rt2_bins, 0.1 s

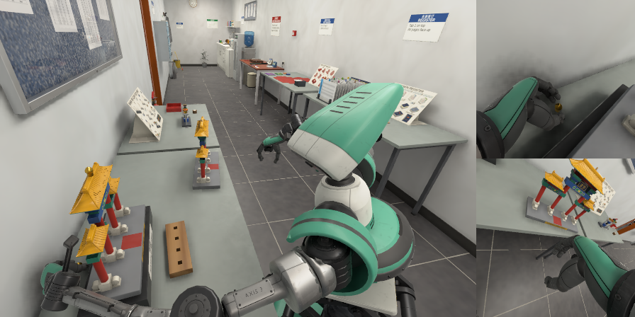R 423 -298 133, 0 0 -100, 100 9 0, 51, tips 15 14 124, 24 80 125, 7 80 125, -10 41 66, -21 39 59. L 762 434 20, 29 -64 -71, -90 -44 3, 30, tips 15 -25 124, 23 -69 126, 7 -69 125, -10 -40 66, -22 -39 59. Base. Camera 135 610 672, 38 -78 -50, -89 -46 3

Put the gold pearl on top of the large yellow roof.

0 128 128 128 128 128 128 118 128 128 128 128 128 128 128 128 128 128 128 128 128 128 128 128 128 128 128 128 128 184 128 126 128 128 130 128 127 131 128 128 128 128 128 128 128 128 128 128
